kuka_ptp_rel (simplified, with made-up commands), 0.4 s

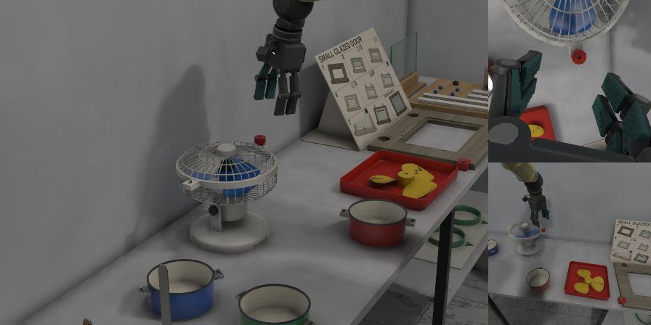R joints 153 -7 -14 102 17 -43 110, 772 -293 291, 19 -4 -98, 75 -64 17, 73. Torso joints 580. Camera 294 1286 822, 31 -87 -38, -95 -32 -2

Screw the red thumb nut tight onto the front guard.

PTP_REL {A1 10.50, A2 5.27, A3 5.60, A4 9.72, A5 -10.92, A6 11.48, A7 -21.37}
GRIP(109.5)
